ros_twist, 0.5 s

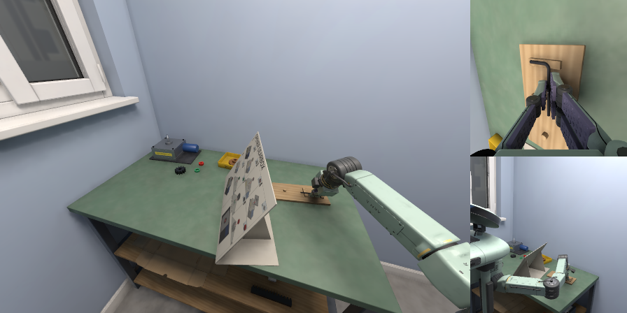R 850 -150 35, 49 8 -87, -85 -15 -50, 5. Base. Camera 242 27 536, 82 26 -51, 30 -95 0

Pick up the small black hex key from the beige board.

twist: {linear: {x: -0.013, y: 0.007, z: 0.067}, angular: {x: -0.03, y: 0.03, z: 0.10}}
gripper: {position: 0.000}
cmd_vel: {linear: {x: 0.000, y: 0.000}, angular: {z: 0.000}}
